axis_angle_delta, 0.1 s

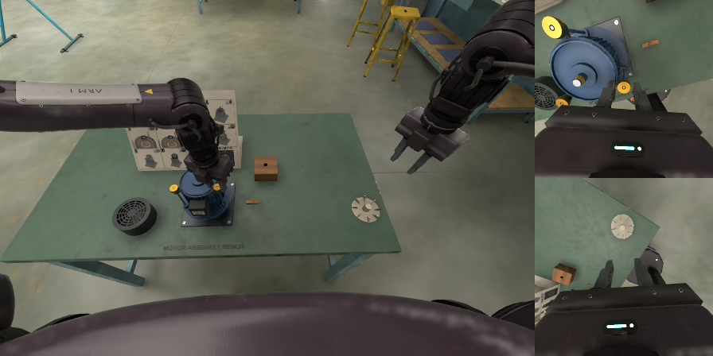R 439 -348 1081, 0 0 -100, -85 -53 0, 38. L 466 134 960, 0 -1 -100, -37 -93 1, 34. Base. Camera 128 -4 1481, 57 -2 -82, -3 -100 0

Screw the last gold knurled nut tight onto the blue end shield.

right position: 0.0 0.0 0.0; rotation: -0.89 0.45 -0.09 0.1
left position: -0.1 0.0 -0.1; rotation: 0.00 0.00 1.00 26.5
base: 0.0 0.0 0.0
